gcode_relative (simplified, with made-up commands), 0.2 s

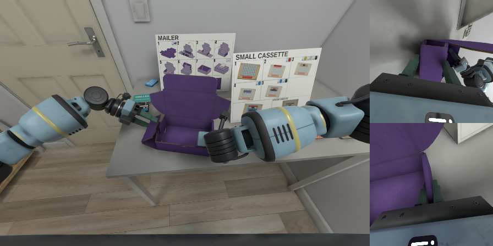R 517 -111 27, 65 -11 -75, -14 -99 2, 9. L 567 140 60, -3 -81 -58, -20 -56 80, 58. Base. Camera 216 0 451, 67 0 -74, 0 -100 0

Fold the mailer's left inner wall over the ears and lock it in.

T1 G91 G1 X0.0 Y0.0 Z0.0 A0.0 B0.0 C0.0 S7.7
T2 G91 G1 X-1.2 Y-9.1 Z5.7 A5.2 B-4.1 C0.8 S53.8
